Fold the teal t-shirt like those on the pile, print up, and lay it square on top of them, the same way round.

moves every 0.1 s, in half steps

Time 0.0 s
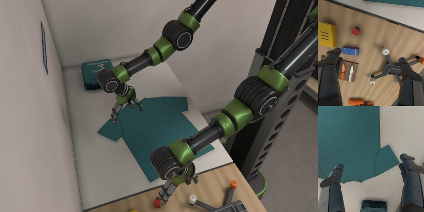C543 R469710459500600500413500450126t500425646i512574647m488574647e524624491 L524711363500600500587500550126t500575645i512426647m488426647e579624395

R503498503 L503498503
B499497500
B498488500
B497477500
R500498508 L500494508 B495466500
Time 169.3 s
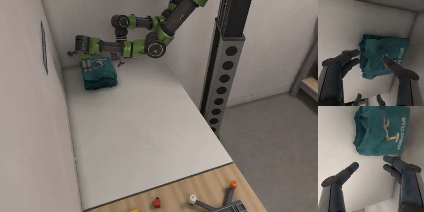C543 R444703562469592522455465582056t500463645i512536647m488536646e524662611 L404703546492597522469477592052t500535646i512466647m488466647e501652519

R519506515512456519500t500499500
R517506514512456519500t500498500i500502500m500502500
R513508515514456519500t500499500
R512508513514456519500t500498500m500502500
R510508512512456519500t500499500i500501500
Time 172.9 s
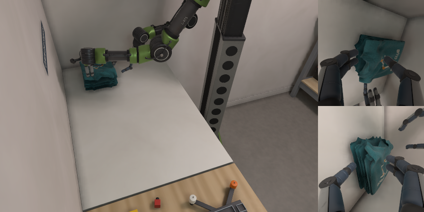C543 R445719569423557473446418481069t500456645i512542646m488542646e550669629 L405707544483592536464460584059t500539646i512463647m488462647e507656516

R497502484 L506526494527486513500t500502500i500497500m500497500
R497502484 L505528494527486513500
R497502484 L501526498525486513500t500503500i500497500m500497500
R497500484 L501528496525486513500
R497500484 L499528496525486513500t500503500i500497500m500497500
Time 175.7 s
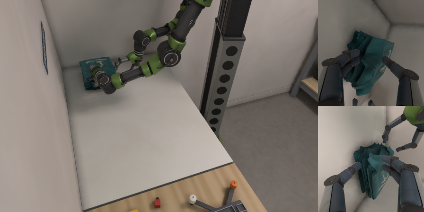C543 R448720561423559475444419481045t500469645i512531647m488531646e548668627 L411721543457563565465422553050t500534645i512467646m488467647e517661513

R520500498t500504499i500496499m500496499 L519506509508500506500t500498500i500504500m500504500
R520498498t500511497i500491498m500491498 L517504509508500506500t500495500m500504500
R520498498501500498500t500504500i500496500m500496500 L516504510t500497500
R520498498t500502501i500497501m500497501 L513504515505500503500t500496499i500503499m500504499
R520498498t500501502i500498501m500498501 L510504518t500490497i500509498m500509498
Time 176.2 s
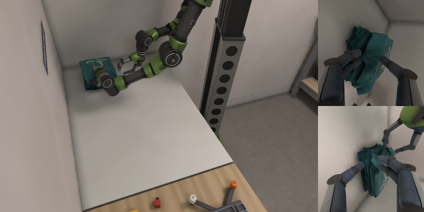C543 R452720560424560475443420480032t500476645i512525646m488525646e549669628 L414722545455559567468419549040t500529645i512471646m488472646e519662514

R518498499499500498500i500496501m500496501 L505504522t500499500i500501500m500501500
R516498497t500503500i500496500m500496500 L502502520t500494500i500505500m500504500
R512498498499500498500t500505498i500496499m500496499 L499500517t500503502i500498501m500498501
Rt500511497i500492498m500492498 L499500511t500498500i500502500m500503500
Rt500502500i500498500m500499500 Lt500503501i500499501m500499501
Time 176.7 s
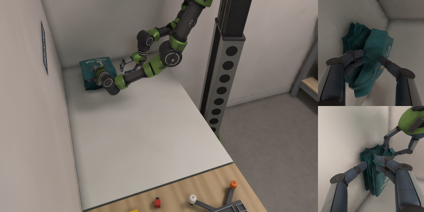C543 R455720560425561475442421480016t500484643i512518645m488518645e550669628 L414723549455558568468419549032t500525645i512475646m488476646e519662515

Rt500504499i500496499m500496499
Rt500494502i500503501m500503501
Lm500499500
hold
hold
L502498506t500499500i500501500m500501500
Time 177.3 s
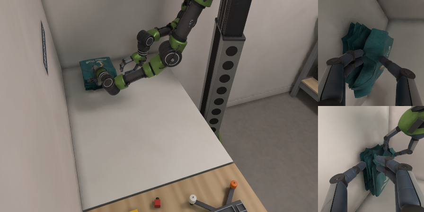C543 R455720560425561475442421480023t500479645i512520646m488520646e550669628 L414723549455558568468419549035t500527646i512474647m488474647e519662515

L500498508500498500500
L499500511t500495499i500504499m500504499
L499500509t500497500i500504500m500504500
L500502508t500496499i500503499m500503499
L500502508t500491497i500507498m500507498
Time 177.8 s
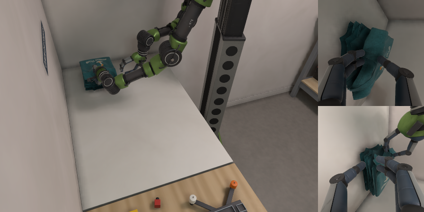C543 R455720559425561475442421480024t500479646i512520646m488520646e550669628 L413723550455559567467419549027t500523645i512478646m488478646e519662515

L500504506t500485495i500512497m500511497
L500504506t500483494i500514496m500513496
Li500511497m500511497
L501502504t500492497i500508498m500509498
L501502502t500495499i500506499
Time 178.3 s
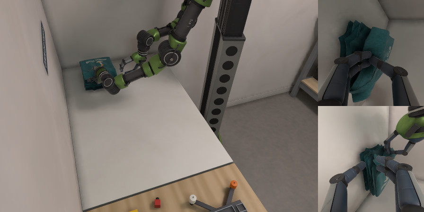C543 R455720560425561475442421480024t500479646i512520646m488520646e550669628 L413724551455558567467419548000t500504639i512492642m488493642e518661516

L501502502t500498501i500503500m500503500
Lt500501502i500500501m500500501
Lt500503503i500499502m500499502
Lt500504503i500498502m500498502
Lt500504503i500498502m500498502
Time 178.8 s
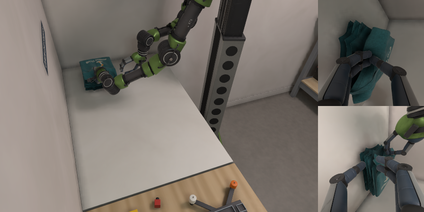C543 R455720560425561475442421480024t500479646i512520646m488520646e550669628 L413724551455558567467419548000t500506642i512493644m488493644e517661516

L502500501t500504502i500497501m500497501
Lt500505502i500497501m500497501
Lt500501500i500500501m500500501
Lt500496499i500504499m500503499
Lt500492497i500506498m500506498
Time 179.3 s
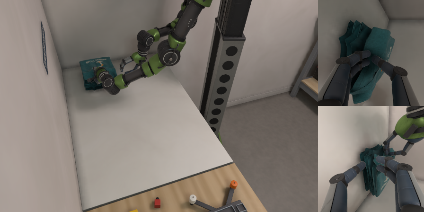C543 R455720560425561475442421480024t500479646i512520646m488520646e550669628 L413725551455558567467419548001t500509644i512491646m488491646e517661516

Lt500492497i500507497m500507497
Lt500488494i500510496m500510496
Lt500489494i500510496m500510496
hold
Lt500490495
hold
Lt500505505i500498503m500498503
Lt500504504i500500502m500500502
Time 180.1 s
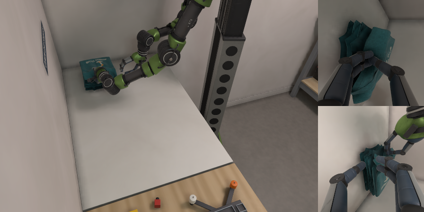C543 R455720560425561475442421480024t500479646i512520646m488520646e550669628 L413725551455558567467419548000t500503643i512496645m488496645e517661516

Lt500501503i500502502m500501502
Lt500497501i500504500m500504500
Lt500496500i500504500m500504500
R501498504 Lt500494497i500506497m500506497
R498494507 L504496499t500487493i500512494m500512494
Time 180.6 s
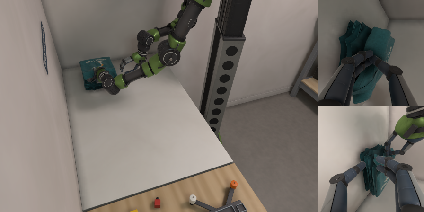C543 R455720560425561475442421480024t500479646i512520646m488520646e550669628 L413725551455558567467419548000t500504646i512496648m488496647e517661516

R492490515 L505496496t500481488i500517491m500517491
R484484524t500501500i500499500m500499500 L506494494m500516492
R476478532499500498500t500503499 L510492491495502497500t500483490
R467474542501500496500t500501500m500500501 L511488488490502495500
R458472546503500495500t500502500i500499500m500499500 L509486487484502490500
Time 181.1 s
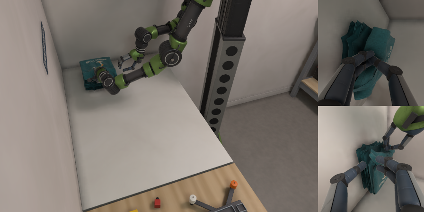C543 R451717564426562475441422480022t500481645i512519646m488519647e550669629 L414724550456560566467420550000t500502644i512499646m488499646e519662515

R450474549504500493500t500508497i500494498m500494498 L509486489480502489500
R446480550504500493500t500503500i500496500m500495500 L506484494479504487500t500504501i500497500m500497500
R444488549503500491500t500504499i500497499m500496499 L508484500477504486500
R441494545503500491500t500497502i500502501m500501501 L510482505477504486500t500499500i500501499m500501499
R435498541503500491500t500500501i500500501m500499500 L512480511477504486500t500488495i500509496m500509496
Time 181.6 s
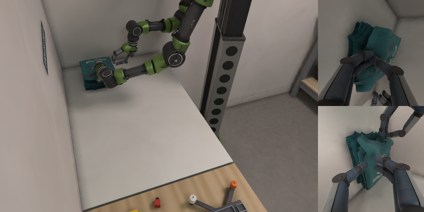C543 R440714574429567476437425479013t500485644i512515646m488515646e544668626 L416721548463573558462431562000t500504644i512496646m488496646e524664517

R429500536503500491500t500506498i500495499m500495499 L514482512477504486500t500493497i500506497m500506497
R426500533504500493500t500504500i500496500m500496500 L517484514477504486500t500501501i500501500m500501500
R425502529504500493500t500503501i500496501m500497501 L517488516477506486500i500500499m500500501
R427504527503500491500t500502502i500497501m500497501 L515490516477506486500t500501500i500499500m500499500
R429508522501502491500t500504500i500496500m500496500 L513494517477504486500t500501500
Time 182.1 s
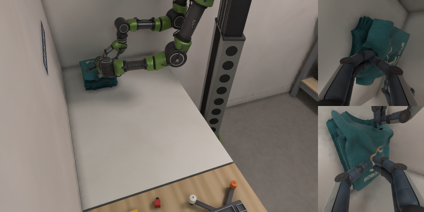C543 R427715580433571477433429477006t500488645i512512647m488511647e531665622 L418719550472583547458445572000t500504645i512496646m488496647e526664519

R434516518501502491500t500505500i500495500m500495500 L510496518479504486500
R443522513t500505500i500495500m500495500 L508498519482504489500t500499500i500501500m500501500
R453524510501500498500t500501500i500498500m500498500 L505498517487504491500m500501499
R464520507t500507497i500494498m500494498 L504498513
R476514503t500515493i500489495m500489495 L503498510495500497500t500501500m500501500
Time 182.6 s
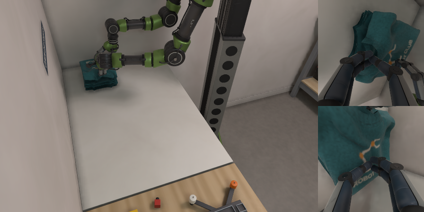C543 R414719583436574478430433477000t500495645i512506646m488505646e519661619 L420719554480591537456458580000t500503645i512496647m488496646e525664520

R486508502t500521487i500483491m500483491 Lt500497499i500505499m500505499
Rt500520488 Lt500489495i500512495m500511496
Rt500518489i500485492m500484492 Lt500483491i500516493m500516493
Lt500482490i500516492m500516492
hold
Rm500485492
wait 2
L502498501
hold
R504504501
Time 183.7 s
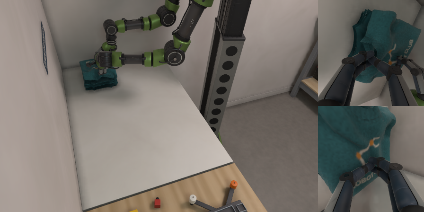C543 R412720583436574478430433476000t500500643i512503645m488502645e517661619 L420719554480591536456459580000t500501644i512499646m488499646e525664521

R504508499
R504512499
R502512499
R502512501
R502512501
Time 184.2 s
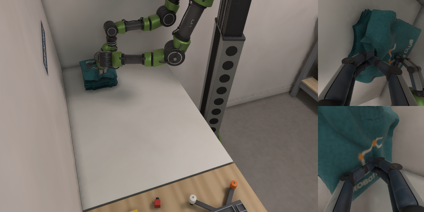C543 R412723583436574478430433476000t500500643i512503645m488502645e517661619 L420719554480591536456459580000t500501644i512499646m488499646e525664521

R502510501
R502510501
R502508501
R502508501
R502506499
